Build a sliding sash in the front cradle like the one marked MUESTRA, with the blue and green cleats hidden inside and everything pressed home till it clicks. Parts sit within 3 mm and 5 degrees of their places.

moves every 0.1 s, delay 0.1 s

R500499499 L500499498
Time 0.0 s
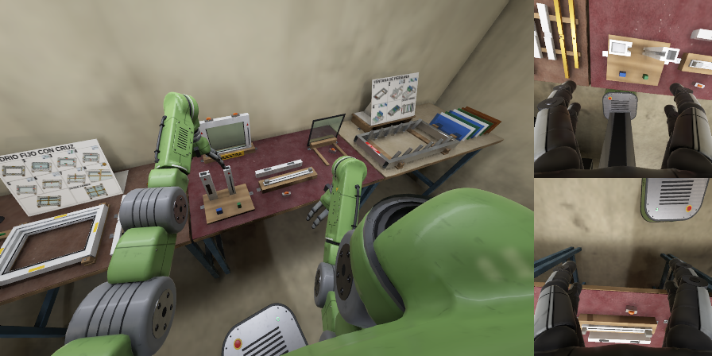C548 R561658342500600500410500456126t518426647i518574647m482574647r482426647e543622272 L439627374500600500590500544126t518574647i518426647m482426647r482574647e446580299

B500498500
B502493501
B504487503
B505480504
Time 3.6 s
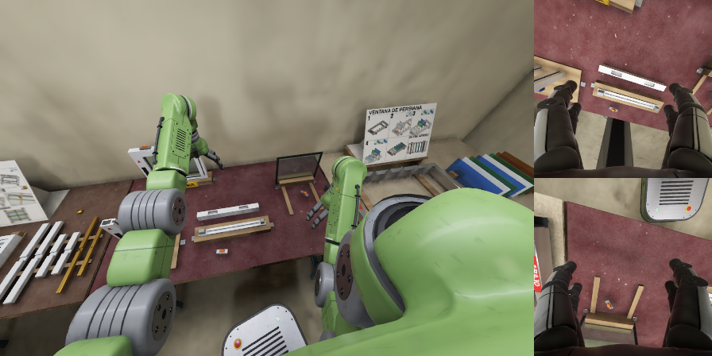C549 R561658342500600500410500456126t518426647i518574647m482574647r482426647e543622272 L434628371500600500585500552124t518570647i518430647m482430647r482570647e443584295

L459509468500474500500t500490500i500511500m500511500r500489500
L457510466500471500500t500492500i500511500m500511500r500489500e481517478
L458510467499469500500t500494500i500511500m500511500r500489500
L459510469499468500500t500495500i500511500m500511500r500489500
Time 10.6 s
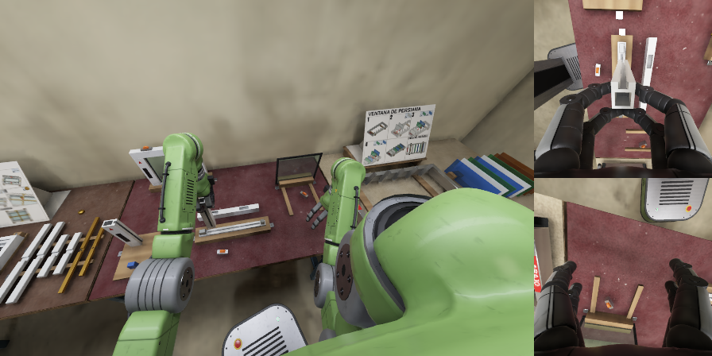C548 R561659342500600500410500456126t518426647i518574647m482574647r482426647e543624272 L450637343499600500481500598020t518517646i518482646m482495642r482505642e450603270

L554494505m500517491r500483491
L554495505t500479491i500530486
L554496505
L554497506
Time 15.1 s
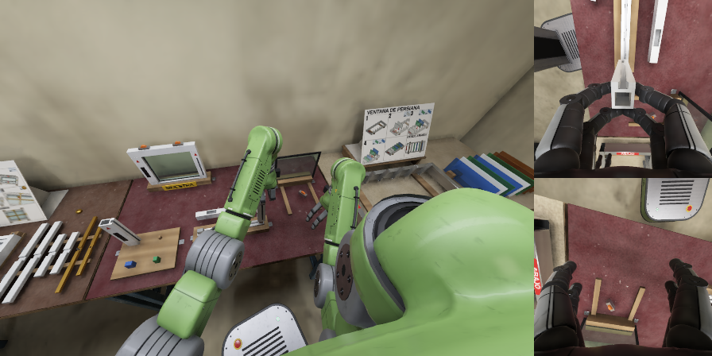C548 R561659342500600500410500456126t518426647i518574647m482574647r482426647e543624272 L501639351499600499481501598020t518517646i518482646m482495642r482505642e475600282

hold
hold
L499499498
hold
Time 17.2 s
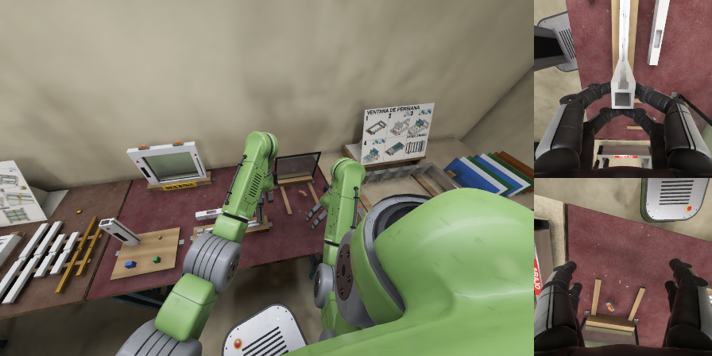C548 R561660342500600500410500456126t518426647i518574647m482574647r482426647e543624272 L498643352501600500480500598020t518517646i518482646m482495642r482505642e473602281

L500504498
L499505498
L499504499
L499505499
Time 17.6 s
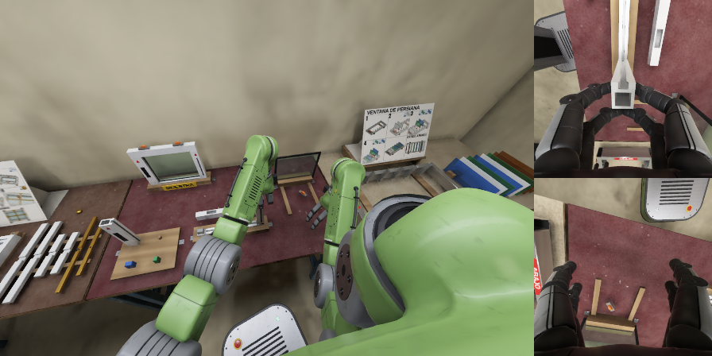C548 R561660342500600500410500456126t518426647i518574647m482574647r482426647e543624272 L498646352501600501480499598020t518517646i518482646m482495642r482505642e473604281

L500505499
L500505498
L499507498
L499509498
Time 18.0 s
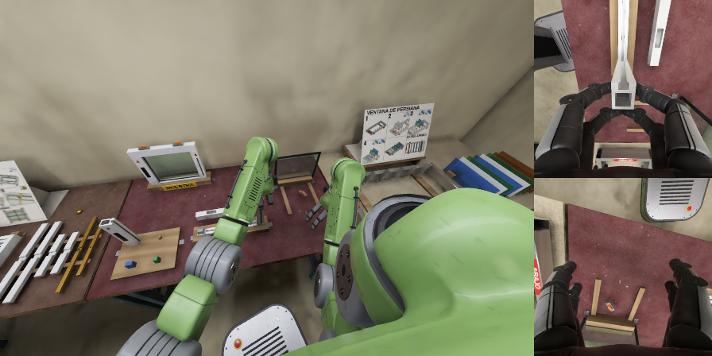C548 R561660342500600500410500456126t518426647i518574647m482574647r482426647e543624272 L498647352501600501480499598020t518517646i518482646m482495642r482505642e473606281

L499511498
L499513497t500479490i500530486m500517490r500483490
L499515497
L499517497t500477489i500533484m500520488r500480488
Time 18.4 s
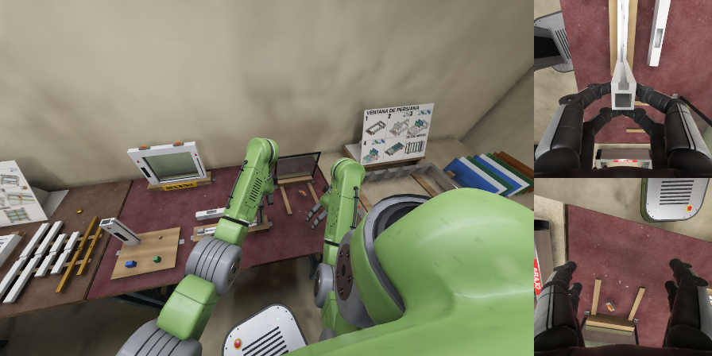C548 R561660343500600500410500456126t518426647i518574647m482574647r482426647e543624273 L498648353500600502480498598019t518517646i518482645m482495642r482505642e473606282

L499517497t500475488i500535482m500522486r500478486
L499499500500500500500t500473487i500539480m500525484r500475484
hold
L500501501
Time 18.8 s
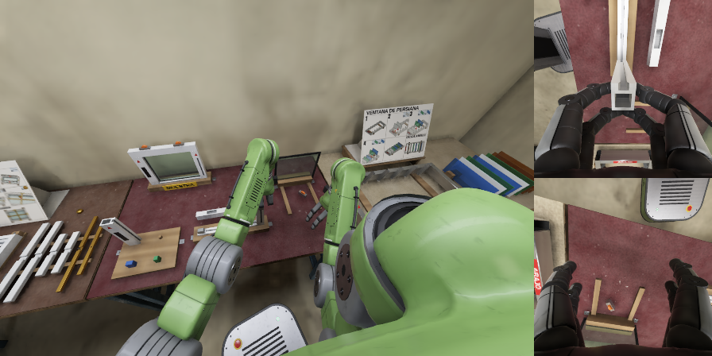C548 R561660343500600500410500456126t518426647i518574647m482574647r482426647e543624273 L498648353499600502480498598019t518517646i518482645m482495642r482505642e474606282

Li500539479
hold
hold
Lt500486494i500521492m500513493r500487493
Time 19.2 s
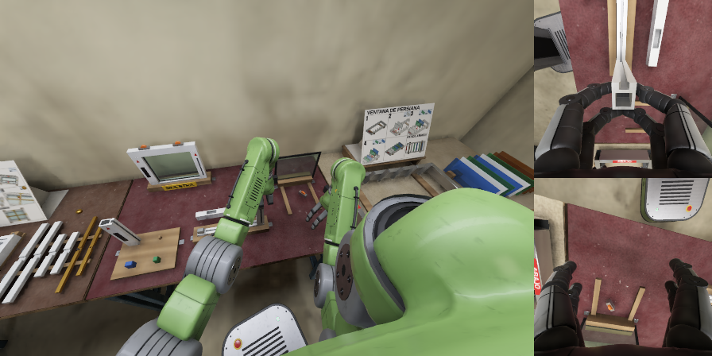C548 R561660342500600500410500456126t518426647i518574647m482574647r482426647e543624272 L498648353500600502480498598019t519517646i518482645m482495642r482505642e474606281

L500500499t500499500i500501500m500501500r500499500
Lt500501500i500499500m500499500r500501500
Lt500501500i500499500m500499500r500501500
Lt500502500i500499500m500499500r500501500
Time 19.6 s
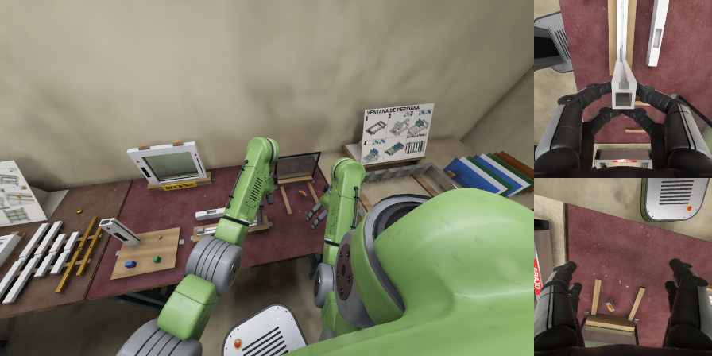C548 R561660342500600500410500456126t518426647i518574647m482574647r482426647e543624272 L498648353500600502480498598023t519519646i518480646m482493643r482507643e474606281

L499496498t500502500i500498500m500498500r500502500
L498485498t500509500i500491500m500485502r500514502
L494474498t500514500i500486501m500478503r500522503
L481468496t500514500i500485501m500477503r500523503
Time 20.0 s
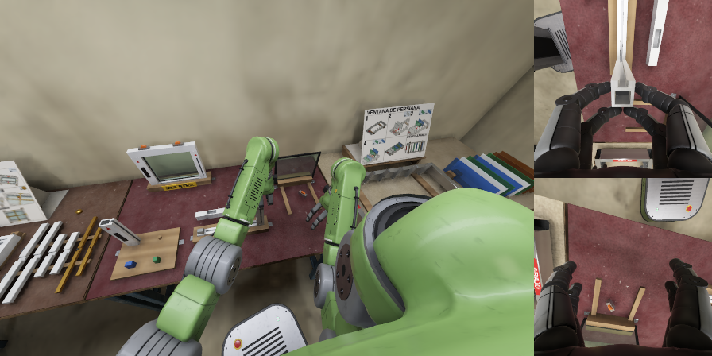C548 R561660342500600500410500456126t518426647i518574647m482574647r482426647e543624272 L498646352500600502480498598031t519523646i518476646m482489643r482511643e473605281

L466470493t500508501i500491501m500484502r500516502
L454482490t500503500i500497500r500509501
L447495490499501500500i500501500m500496500
L444503490i500501500m500498500r500502500
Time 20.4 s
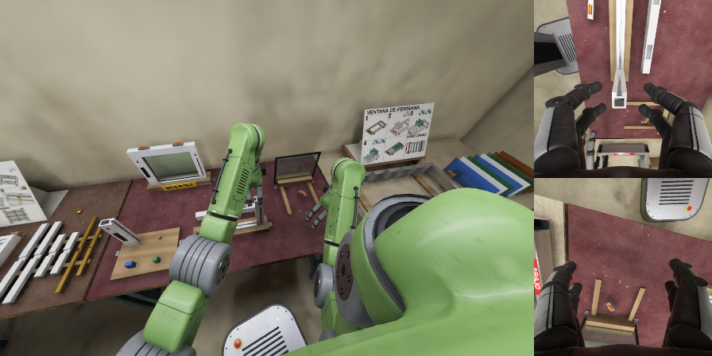C548 R561660342500600500410500456126t518426647i518574647m482574647r482426647e543624272 L483634350500600503480497598057t519536647i518463647m482466647r482534647e464599277

L444504490
L444504489r500501500
L445504489
L445504490
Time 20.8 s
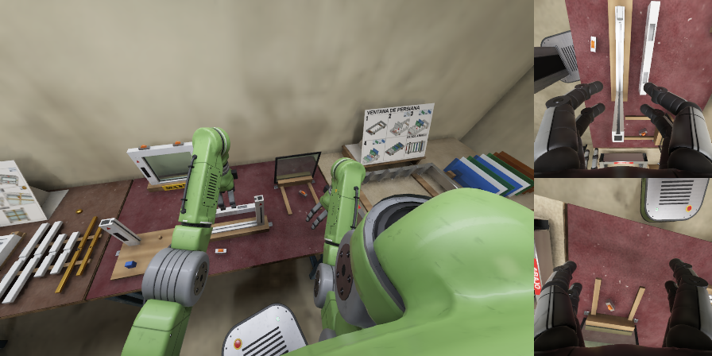C548 R561660342500600500410500456126t518426647i518574647m482574647r482426647e543624272 L460636346501600502481498598056t519536646i518464647m482465647r482536647e454601272

L445503490
L444503489499501500500
L445503489
L445503490
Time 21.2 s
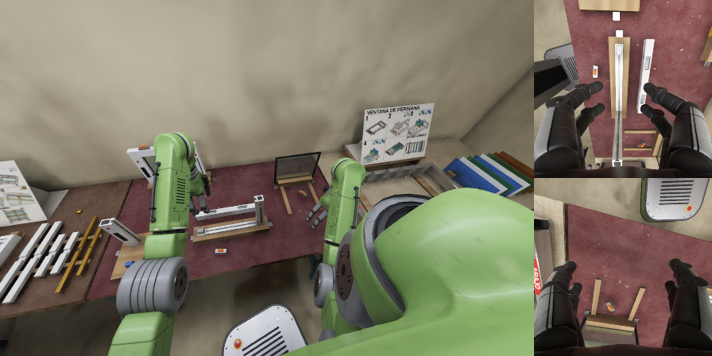C548 R561660342500600500410500456126t518426647i518574647m482574647r482426647e543624272 L440637343501600502481499598056t519536646i518464647m482465647r482536647e447601269

L445503490
L446503490
L445503490
L445503490499500501500
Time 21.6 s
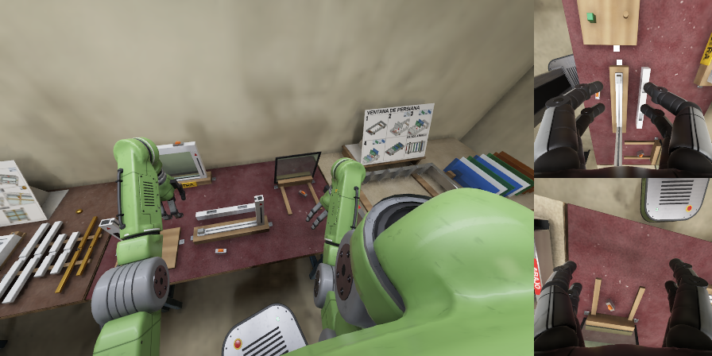C548 R561660342500600500410500456126t518426647i518574647m482574647r482426647e543624272 L414639338501600501482499598056t519536646i518464647m482465647r482536647e435600268

L445503490
L446503490500501501500
L446503490
L446503490
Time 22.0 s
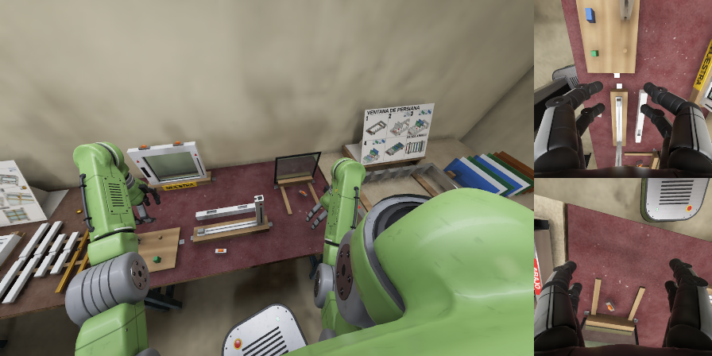C548 R561660342500600500410500456126t518426647i518574647m482574647r482426647e543624272 L391641334501600500483500599056t519536646i518464647m482465647r482536647e424598269

L446503490
L446502490
L448502490e471483503
L457502492
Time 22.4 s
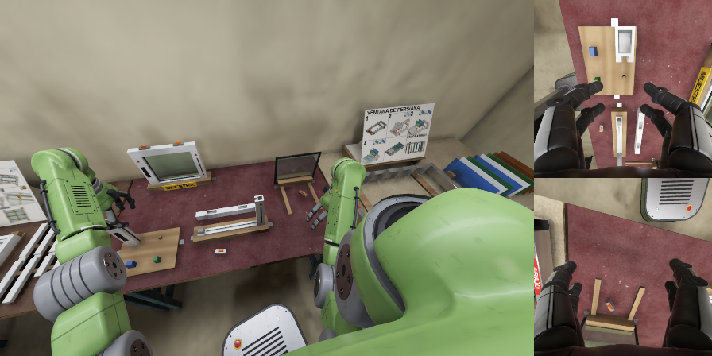C548 R561659342500600500410500456126t518426647i518574647m482574647r482426647e544624272 L370642331501600500483500599056t519536646i518464647m482465647r482536647e415596271

L468501494
L483501496
hold
hold
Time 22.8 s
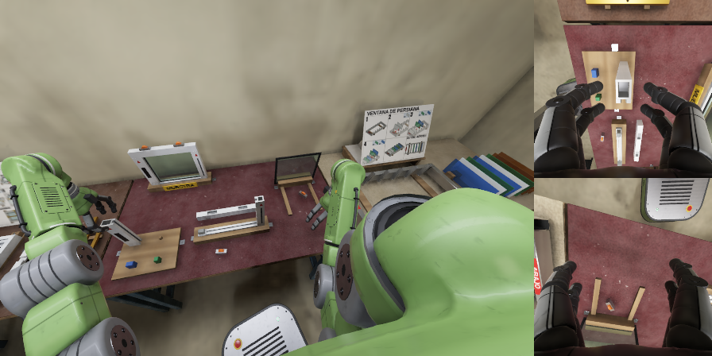C548 R561660342500600500410500456126t518426647i518574647m482574647r482426647e544625272 L356644328501600500483500599056t519536646i518464647m482465647r482536647e407591271

hold
hold
hold
hold
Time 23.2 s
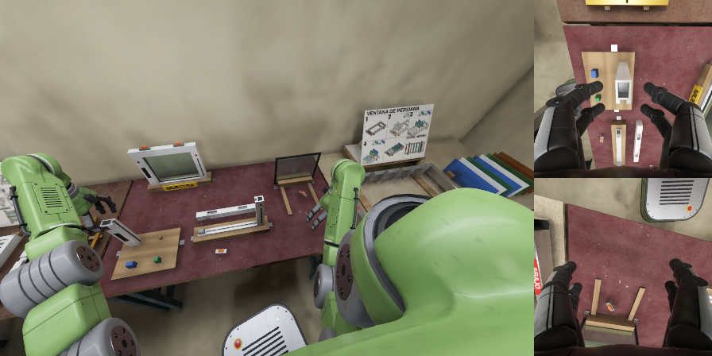C548 R561660342500600500410500456126t518426647i518574647m482574647r482426647e544625272 L356644328500600500483500599056t519536646i518464647m482465647r482536647e407592271

hold
hold
L502499499
hold
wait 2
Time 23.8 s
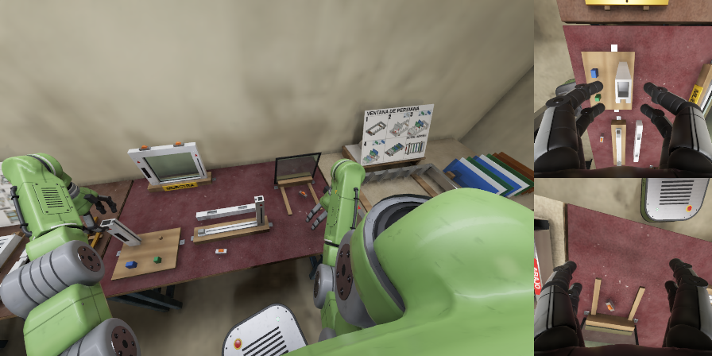C548 R561660342500600500410500456126t518426647i518574647m482574647r482426647e544625272 L356644328500600500483500599056t519536646i518464647m482465647r482536647e407592271

L501507499500499500500t500495500i500505500m500505500r500495500
L502514499499498500500
L502519499t500495500i500505500m500505500r500495500
L501518500t500495500i500505500m500505500r500495500
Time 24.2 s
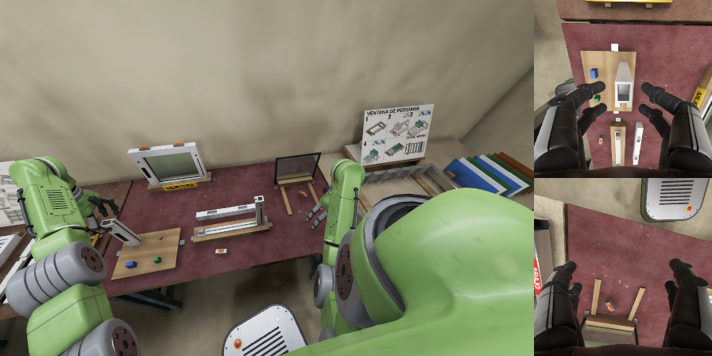C548 R561660342500600500410500456126t518426647i518574647m482574647r482426647e544625272 L357648328501600499481501598048t519532646i518468647m482468647r482532647e407594271

L500518499t500499500i500502500m500501500r500499500
L501515499t500492498i500513497m500513497r500487497
L501509498t500498500i500502500m500502500r500498500
Lt500494499i500509498m500509498r500491498
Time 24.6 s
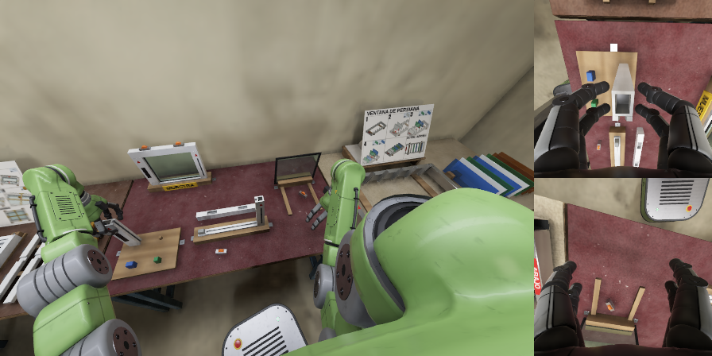C548 R561660342500600500410500456126t518426647i518574647m482574647r482426647e544625272 L357656328501600499481501598033t519525645i518477646m482477645r482523645e408598271

Lt500502501i500496501m500496501r500504501
hold
Lt500499501i500501501m500500501r500500501
Lt500492501m500504501r500496501
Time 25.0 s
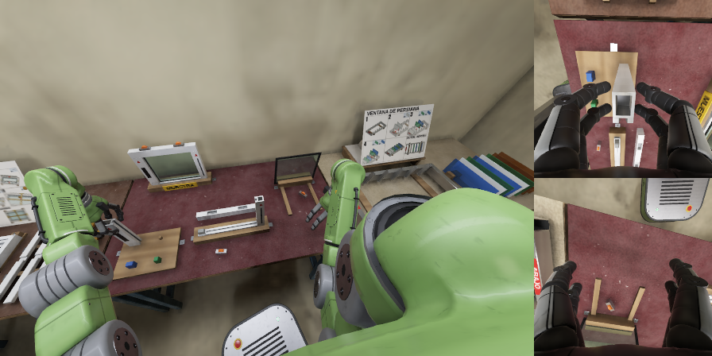C548 R561660342500600500410500456126t518426647i518574647m482574647r482426647e544625272 L357656328500600499481501598035t519526646i518475646m482475646r482526646e408598271

Lt500493500i500505500
Lt500495500i500505500m500505500r500495500
Lt500497500i500505500m500505500r500494500
Lt500495498i500506498m500507498r500493498
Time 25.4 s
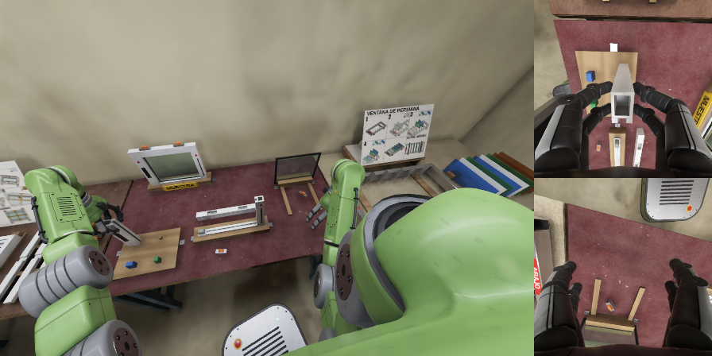C548 R561660342500600500410500456126t518426647i518574647m482574647r482426647e544625272 L357656328500600499481501598024t519519647i518480647m482480647r482520647e408598271

Lt500485493i500520491m500521491r500480491
Lt500477489i500532484m500532484r500469484
Lt500479491i500529486m500529486r500471486
Lt500479491i500529486m500529486
Lt500480491
Lr500473487
hold
L501496499
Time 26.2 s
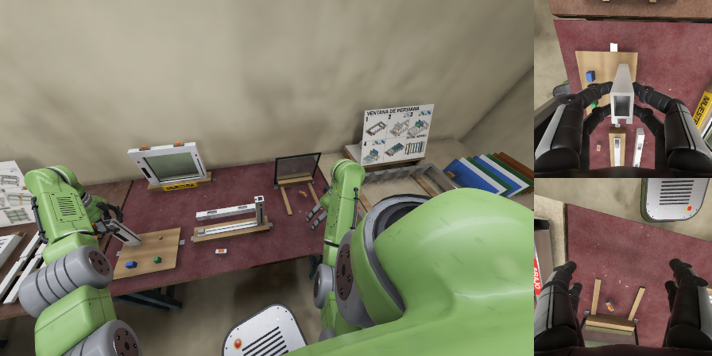C548 R561660342500600500410500456126t518426647i518574647m482574647r482426647e544625272 L357656328501600499481501598020t519517646i518481646m482482646r482518646e408598271

L502484499
L506471500i500528487m500528487
L520465502
L536466503
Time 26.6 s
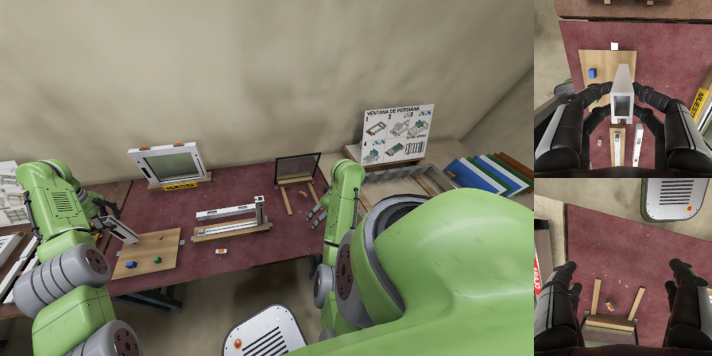C548 R561660342500600500410500456126t518426647i518574647m482574647r482426647e544625272 L360646329500600500481500598020t519517646i518481646m482482646r482518646e410594271

L549474505500500500500
L555482506
L557488506
L557491506
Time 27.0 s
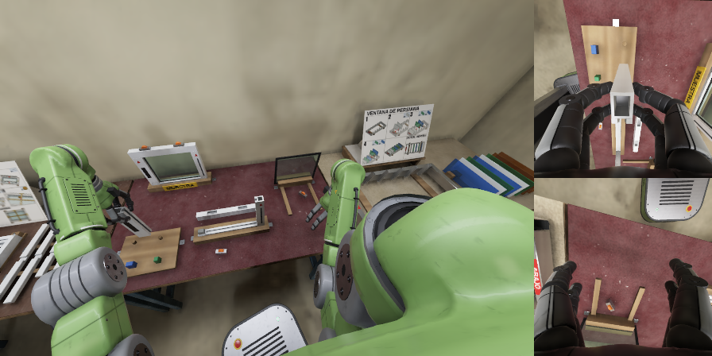C548 R561660342500600500410500456126t518426647i518574647m482574647r482426647e543625272 L381638332499600501481499598020t519517646i518481646m482482646r482518646e422595268

L557495506
L557498506
L557502506
L557505506
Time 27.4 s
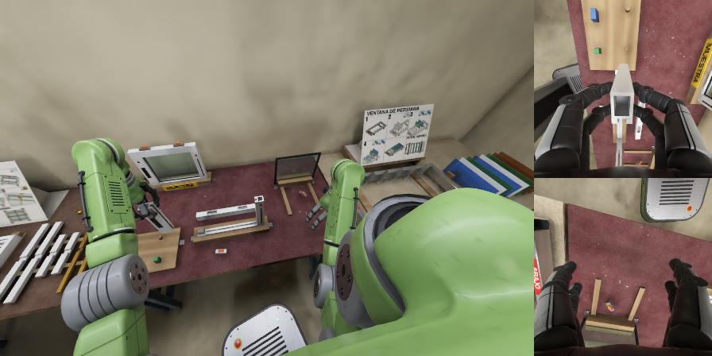C548 R561660342500600500410500456126t518426647i518574647m482574647r482426647e543625272 L405637335499600500481500598020t519517646i518481646m482482646r482518646e433597266

L557508506
L555508506
L546507504
L535505503
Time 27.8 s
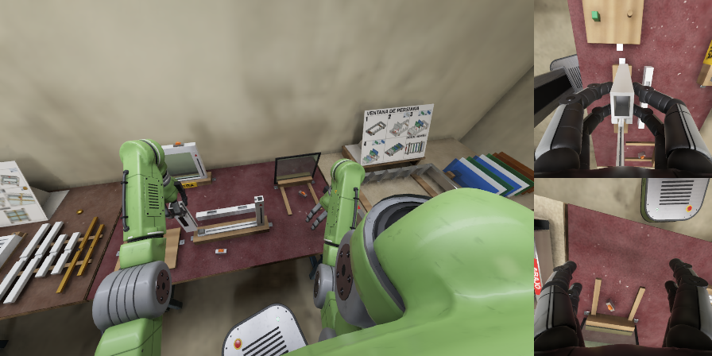C548 R561661342500600500410500456126t518426647i518574647m482574647r482426647e543625272 L427640338499600500481500598020t519517646i518481646m482482646r482518646e442601266

L519503501
hold
hold
hold
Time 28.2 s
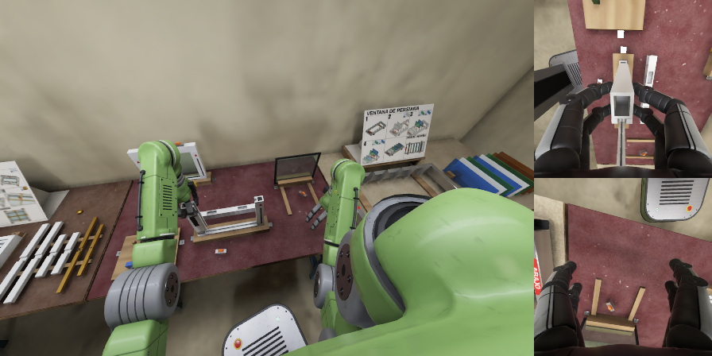C548 R561661342500600500410500456126t518426647i518574647m482574647r482426647e543625272 L432641338500600500481500598020t519517646i518481646m482482646r482518646e444602266

hold
hold
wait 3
L499499498
Lt500481492r500474488
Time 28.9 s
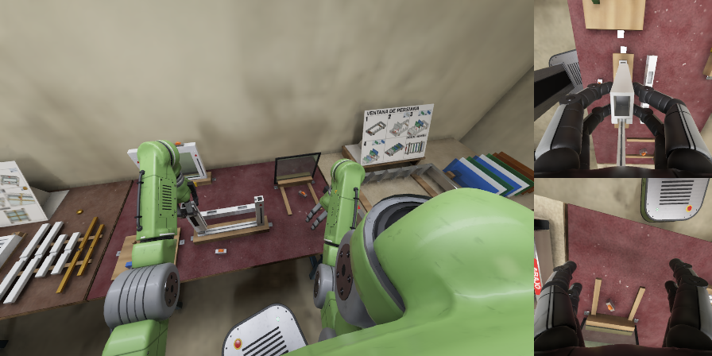C548 R561661342500600500410500456126t518426647i518574647m482574647r482426647e543625272 L432641338500600500481500598020t519517646i518481646m482482646r482518646e444602266

hold
hold
L500499499
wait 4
L499500498
L497502498
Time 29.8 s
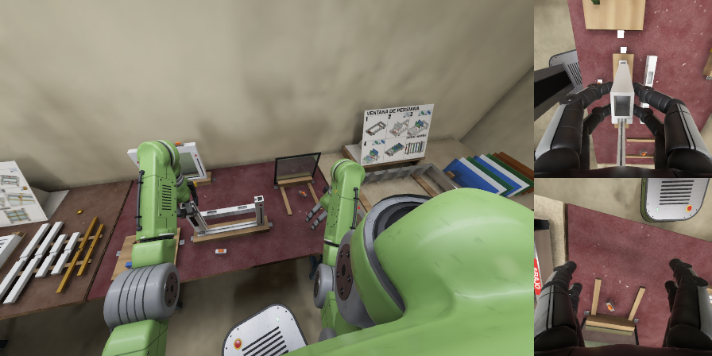C548 R561661342500600500410500456126t518426647i518574647m482574647r482426647e543625272 L431641338500600500481500598020t519517646i518481646m482482646r482518646e444602266

L496503498499501500500
L497503498
L499503499
L500504499
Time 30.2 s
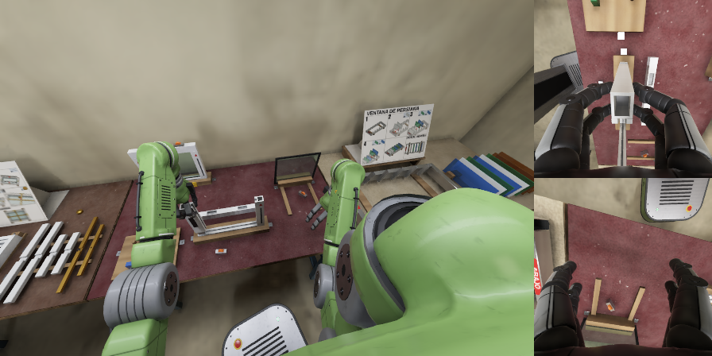C548 R561661342500600500410500456126t518426647i518574647m482574647r482426647e543625272 L430642338500600499482501598020t519517646i518481646m482482646r482518646e444602266

L500504498
L500504498
L500505498
L500505499
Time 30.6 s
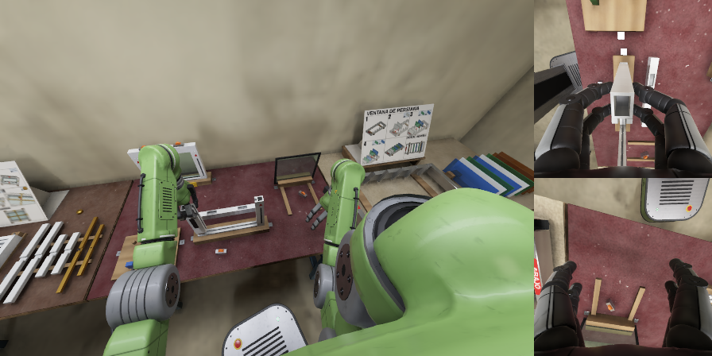C548 R561661342500600500410500456126t518426647i518574647m482574647r482426647e543625272 L430645338500600499482501598020t519517646i518481646m482482646r482518646e444604266

L500505499
L500505499
L499506498
L499505498
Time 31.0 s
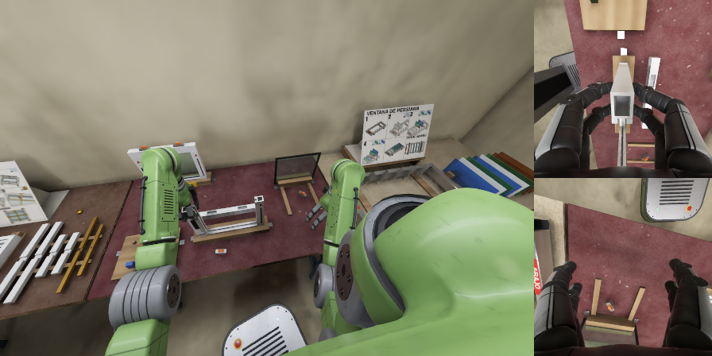C548 R561661342500600500410500456126t518426647i518574647m482574647r482426647e543625272 L430647338500600499482501598020t519517646i518481646m482482646r482518646e444605266

L500504499
L500505499
L500505498
L500507498
